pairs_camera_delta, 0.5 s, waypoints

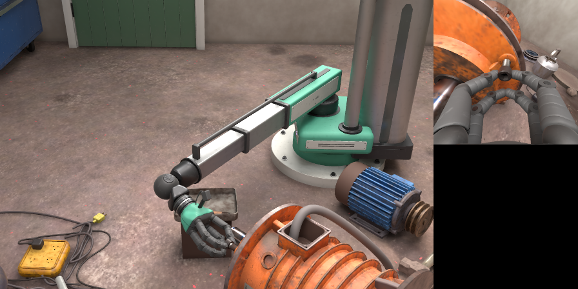R 19 270 1340, 65 62 -44, -62 10 -78, 16, tips 19 -17 146, 18 15 144, -18 4 143, -18 -6 143. Camera 1184, -1 -86 -51

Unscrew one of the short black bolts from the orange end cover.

position x=-5 y=-6 z=-16 rotation rx=-41.6 ry=-34.7 rz=+25.3 grip=-15 thumb thumb_x=-1 thumb_y=+25 thumb_z=-12 index index_x=+0 index_y=-29 index_z=-15 middle middle_x=+0 middle_y=-25 middle_z=-17 ring ring_x=+0 ring_y=+25 ring_z=-16
